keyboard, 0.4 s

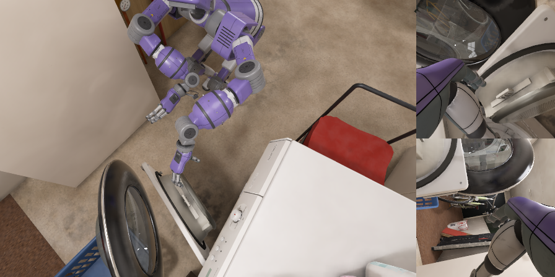R -265 991 469, -82 55 -14, -14 -43 -89, 96, tips 15 -12 123, 21 106 124, 4 106 125, -13 107 122. L -103 943 184, 35 91 -23, 68 -8 73, 96, tips 15 11 123, 21 -101 126, 3 -105 125, -12 -106 121. Camera 1691, -2 95 32, 100 2 0

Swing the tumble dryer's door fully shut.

L> a85 f21 s11 i2 e4 j5 x1
